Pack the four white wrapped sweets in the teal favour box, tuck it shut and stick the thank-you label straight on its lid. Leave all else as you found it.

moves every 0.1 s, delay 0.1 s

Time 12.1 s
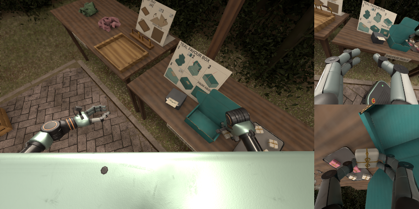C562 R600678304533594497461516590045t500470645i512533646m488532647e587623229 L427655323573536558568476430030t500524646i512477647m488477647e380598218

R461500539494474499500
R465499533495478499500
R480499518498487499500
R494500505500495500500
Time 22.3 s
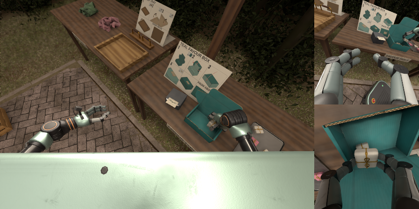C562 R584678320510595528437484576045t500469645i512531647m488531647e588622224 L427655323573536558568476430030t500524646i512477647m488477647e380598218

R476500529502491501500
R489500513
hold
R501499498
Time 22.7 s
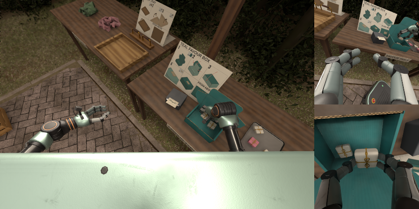C562 R578678328507595530431483571045t500469645i512531647m488531647e580626230 L427655323573536558568476430030t500524646i512477647m488477647e380598218

hold
R502507501500499501500
R504522505
R504532508
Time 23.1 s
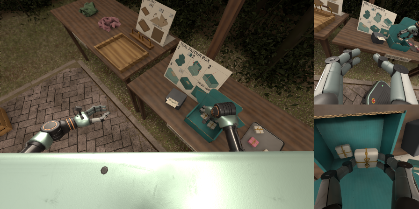C562 R578682329506595530431482570045t500469645i512531647m488531647e580626232 L427655323573536558568476430030t500524646i512477647m488477647e380598218

R503534510
R503530510
R503526507
R502520505
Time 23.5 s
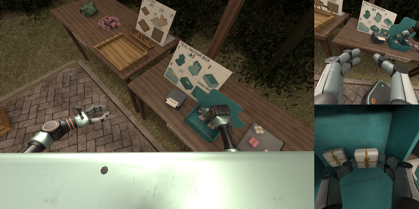C562 R579695333506595530431482570045t500469645i512531647m488531647e576627236 L427655323573536558568476430030t500524646i512477647m488477647e380598218

R501516504
R501510503
hold
hold
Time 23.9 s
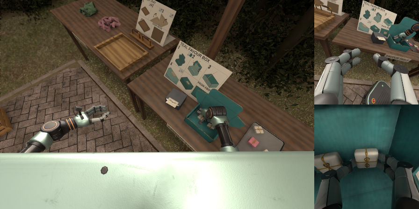C562 R579700334506595530431482570045t500469645i512531647m488531647e575627238 L427655323573536558568476430030t500524646i512477647m488477647e380598218

hold
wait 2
R501499499
R502499499
hold
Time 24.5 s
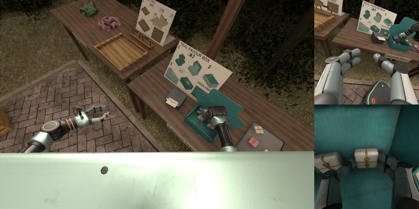C562 R580700334506595530431482570045t500469645i512531647m488531647e575627238 L427655323573536558568476430030t500524646i512477647m488477647e380598218

R501500499
hold
hold
Rt500505499i500496499m500496499
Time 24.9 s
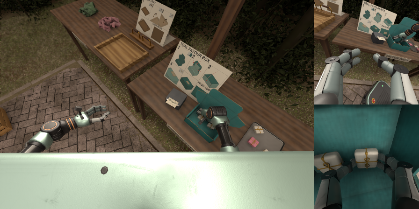C562 R580700334506595530431482570045t500469645i512531647m488531647e575627238 L427655323573536558568476430030t500524646i512477647m488477647e380598218

Rt500501500i500499500m500499500
Rt500499500i500502500m500502500
Rt500497500i500503500m500503500
Rt500496500i500504500m500504500
Rt500495500i500505500m500505500
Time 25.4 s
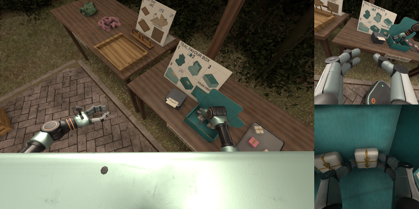C562 R580700334506595530431482570050t500466645i512534647m488534647e575627238 L427655323573536558568476430030t500524646i512477647m488477647e380598218

Ri500503500
Rt500497500m500502500
hold
Rt500498500
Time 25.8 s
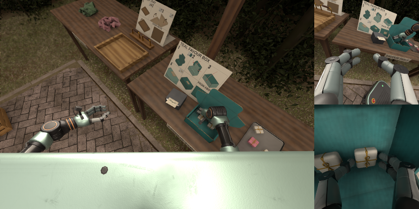C562 R580700334506595530431482570058t500462645i512537647m488537647e575627238 L427655323573536558568476430030t500524646i512477647m488477647e380598218

R501491495500501500500
R502476489500502500500
R506463479500506500500
R514458469499514500500
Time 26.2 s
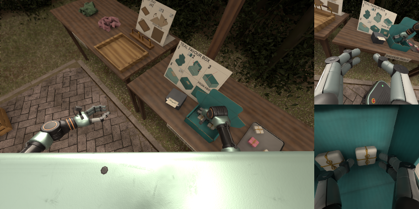C562 R580696332507595530432482571059t500461645i512537647m488537647e577627236 L427655323573536558568476430030t500524646i512477647m488477647e380598218

R523462460498521499500t500501500
R530471454497526499500
R534482450497528499500
R536492448497529499500
